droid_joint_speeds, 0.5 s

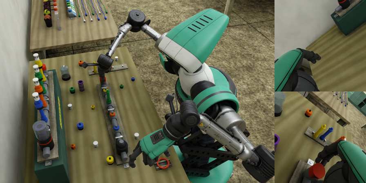R joints 147 50 -126 113 88 -109 146, 498 -301 76, 2 -4 -100, -6 -100 4, 33, tips 14 21 124, 23 69 125, 6 69 126, -10 43 56, -22 42 51. L joints 51 97 10 111 99 -93 22, 444 399 272, 0 0 -100, -100 0 0, 96, tips 15 12 123, 24 -105 124, 6 -106 125, -10 -40 66, -21 -39 59. Torso joints 114. Base. Camera 611 865 1001, -19 -72 -67, -96 27 -1

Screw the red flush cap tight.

[-0.10, 0.85, 0.27, 0.60, -0.82, 0.64, -1.74, 0.55, 0.001, -0.003, 0.000, 0.000, 0.006, 0.000, 0.000, 0.007, 0.000, 0.001, -0.008, 0.016, 0.001, -0.005, 0.015, 0.00, -0.01, -0.01, 0.00, -0.01, 0.00, 0.00, 0.00, 0.000, 0.000, 0.000, 0.000, 0.000, 0.000, 0.000, 0.000, 0.000, 0.000, 0.000, 0.000, 0.000, 0.000, 0.000, 0.001, 0.000, 0.000, 0.000]
